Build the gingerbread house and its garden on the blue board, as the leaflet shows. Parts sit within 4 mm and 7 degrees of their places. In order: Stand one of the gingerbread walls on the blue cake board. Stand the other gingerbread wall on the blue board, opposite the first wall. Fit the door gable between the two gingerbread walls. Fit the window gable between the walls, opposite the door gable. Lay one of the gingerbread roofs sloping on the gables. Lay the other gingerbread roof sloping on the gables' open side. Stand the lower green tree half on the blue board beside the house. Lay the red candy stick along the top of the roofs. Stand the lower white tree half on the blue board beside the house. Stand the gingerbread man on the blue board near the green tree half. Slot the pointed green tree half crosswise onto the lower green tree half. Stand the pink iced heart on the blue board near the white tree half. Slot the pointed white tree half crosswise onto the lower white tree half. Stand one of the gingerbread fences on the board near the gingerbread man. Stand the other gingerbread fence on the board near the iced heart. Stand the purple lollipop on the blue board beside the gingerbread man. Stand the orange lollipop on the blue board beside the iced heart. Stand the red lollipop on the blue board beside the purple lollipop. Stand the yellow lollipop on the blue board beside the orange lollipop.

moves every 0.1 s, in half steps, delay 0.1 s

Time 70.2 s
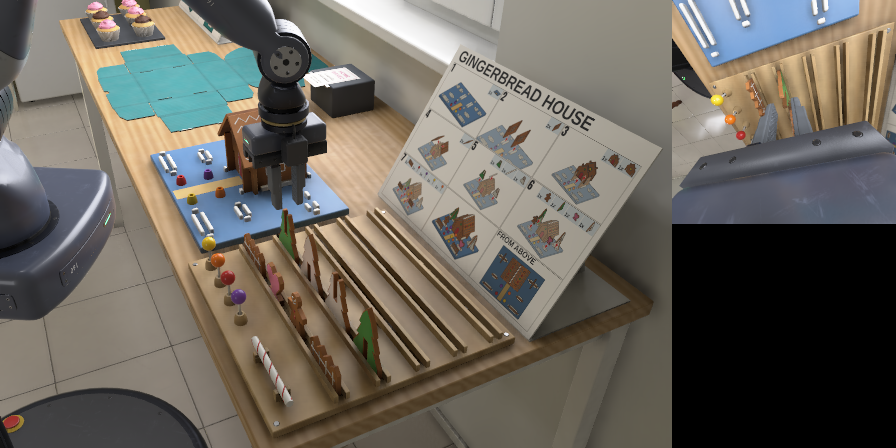C535 R483629454499600500589500545022e432503442

R499498498
hold
hold
R497498500
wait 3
R499516498
R500534497
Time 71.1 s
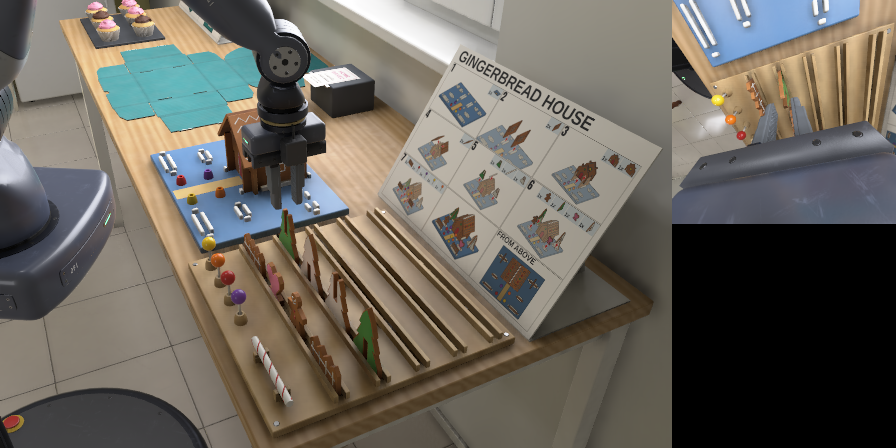C535 R483628454499600500589500545022e432503442

R499548498
R499550498500500500491
R499540498
R499526498
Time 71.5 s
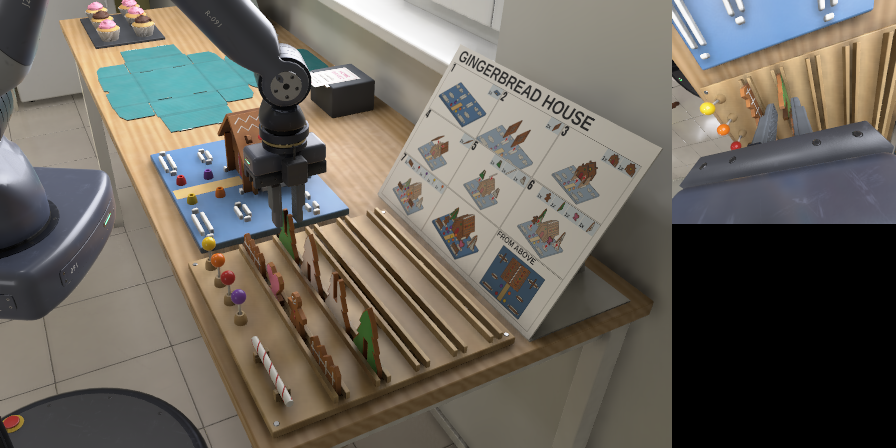C535 R483638454499600500589501545018e439508443

hold
R500502500
hold
R499498498500500500493
